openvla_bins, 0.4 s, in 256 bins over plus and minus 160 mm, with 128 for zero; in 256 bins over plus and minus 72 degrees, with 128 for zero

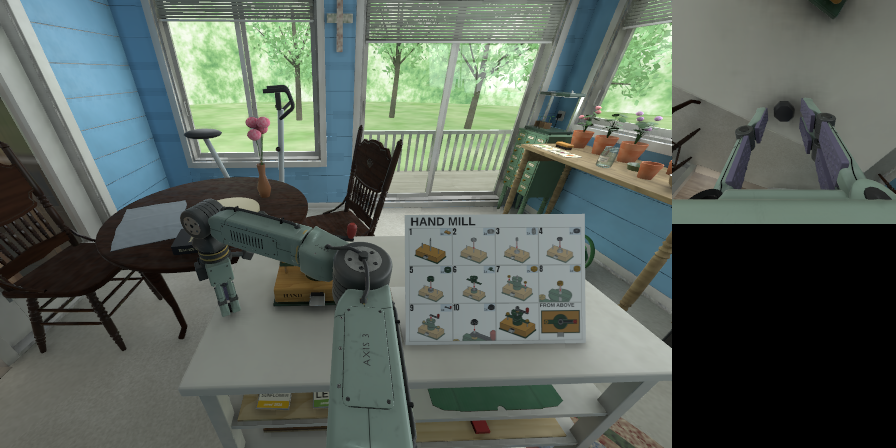R -282 201 689, 0 87 50, 51 43 -74, 42. Base. Camera 551, 0 -87 -50

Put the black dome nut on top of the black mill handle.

128 135 132 128 128 128 88 128 128 128
